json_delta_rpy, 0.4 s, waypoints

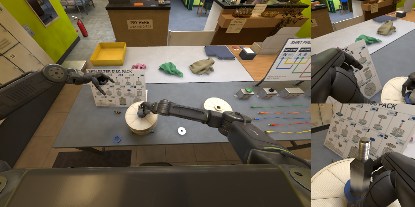R 447 87 163, -19 54 -82, 94 33 0, 31, tips 13 8 104, 12 66 105, 5 38 53, -8 36 47, -18 36 43. L 498 238 345, -18 -55 -82, -95 30 0, 51, tips 13 4 105, 12 -82 105, 5 -36 62, -9 -34 56, -18 -33 50. Base. Head -1 56. Camera 125 1 742, 56 -1 -83, -2 -100 0

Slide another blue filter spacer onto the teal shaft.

{"right": {"position": {"x": 3.5, "y": -11.8, "z": 10.3}, "rotation": {"roll": 0.1, "pitch": 0.0, "yaw": -0.5}, "grip": 0.45, "thumb": {"thumb_x": 0.3, "thumb_y": -3.4, "thumb_z": 0.0}, "index": {"index_x": -0.1, "index_y": 2.6, "index_z": 0.0}, "middle": {"middle_x": 0.0, "middle_y": 0.0, "middle_z": -0.1}, "ring": {"ring_x": -0.4, "ring_y": -1.4, "ring_z": 0.6}, "little": {"little_x": 0.6, "little_y": -0.9, "little_z": 0.0}}, "left": {"position": {"x": -0.1, "y": -0.8, "z": 0.2}, "rotation": {"roll": 0.3, "pitch": -0.1, "yaw": -0.3}, "grip": 0.62, "thumb": {"thumb_x": -0.3, "thumb_y": -0.1, "thumb_z": 0.0}, "middle": {"middle_x": 0.0, "middle_y": -0.3, "middle_z": -0.2}, "ring": {"ring_x": 0.0, "ring_y": 0.1, "ring_z": 0.0}, "little": {"little_x": 0.5, "little_y": 0.9, "little_z": -0.8}}, "base": {"forward": 0.2, "left": 0.4, "turn_left": 0.0}, "head": {"pan": -0.1, "tilt": 0.0}}
